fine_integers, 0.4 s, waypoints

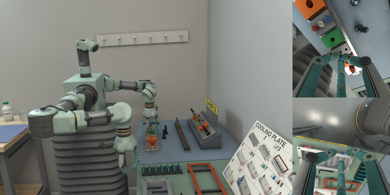R 259 -463 985, 0 0 -100, 31 95 0, 30, tips 0 -22 147, 20 12 147, -20 12 147. L 379 73 931, 0 0 -100, 100 0 0, 7, tips 0 11 146, 11 -6 147, -10 -5 146. Base. Camera 347 -1332 1502, 1 97 -25, 100 -2 -6
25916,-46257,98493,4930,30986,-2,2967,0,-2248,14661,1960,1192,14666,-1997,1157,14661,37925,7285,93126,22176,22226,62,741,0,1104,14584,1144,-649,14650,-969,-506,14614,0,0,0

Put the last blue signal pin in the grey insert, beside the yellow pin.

25923,-46278,98480,4932,30986,2,2976,0,-2246,14665,1974,1190,14662,-1939,1157,14687,37849,7364,92147,22271,22320,-151,0,0,106,14057,-156,139,13860,326,189,13822,-5,-3,6
